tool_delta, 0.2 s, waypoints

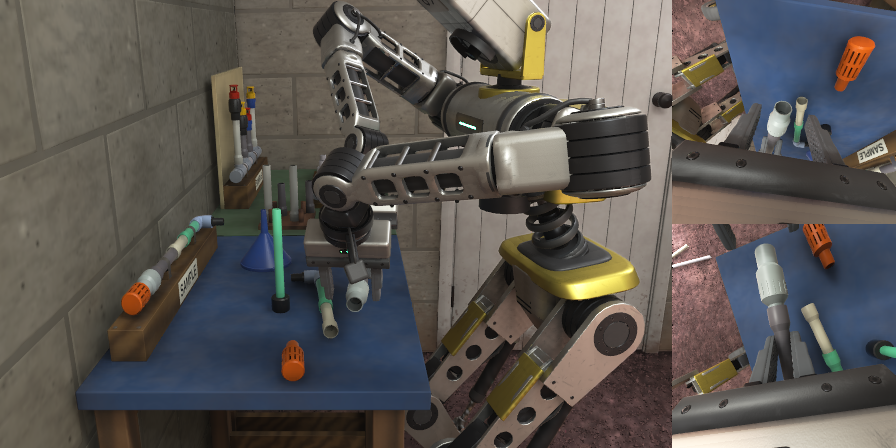R 36 376 963, -6 90 -43, -99 0 13, 18. L 18 356 839, 6 89 46, -99 0 13, 57. Base. Camera 472, -1 29 96, 100 2 0

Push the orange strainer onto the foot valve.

R500501500500500500482 L506516487498500496500 B500500500
